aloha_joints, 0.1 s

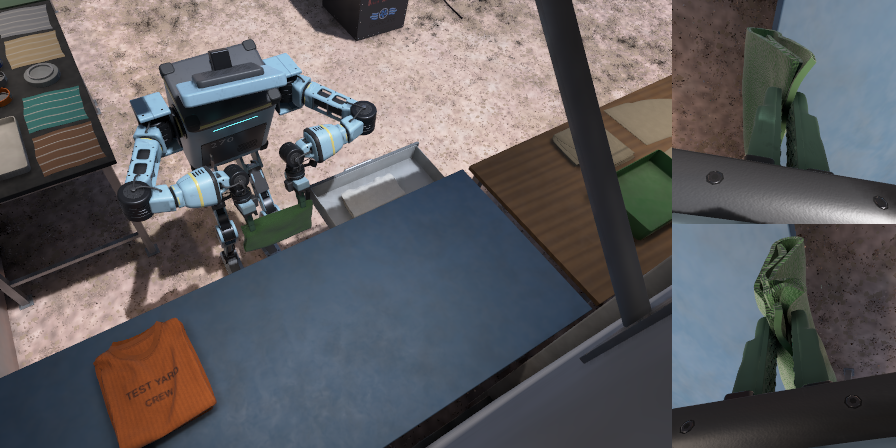R joints 118 32 -98 124 71 -84 3, 443 -97 975, 35 0 -94, -94 0 -35, 13. L joints 114 35 -93 125 69 -88 2, 440 110 975, 35 0 -94, 94 0 35, 6. Torso joints 442. Base. Camera 1317 -359 2323, -45 33 -83, 51 86 6
[1.997, 0.604, -1.631, 2.189, 1.211, -1.529, 0.035, 0.06, 2.064, 0.561, -1.702, 2.160, 1.243, -1.474, 0.054, 0.12, 0.442, 0.000, 0.000, 0.000]

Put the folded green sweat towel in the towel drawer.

[1.996, 0.601, -1.633, 2.178, 1.211, -1.528, 0.031, 0.04, 2.062, 0.564, -1.704, 2.152, 1.243, -1.469, 0.042, 0.07, 0.442, -0.035, 0.010, 0.002]
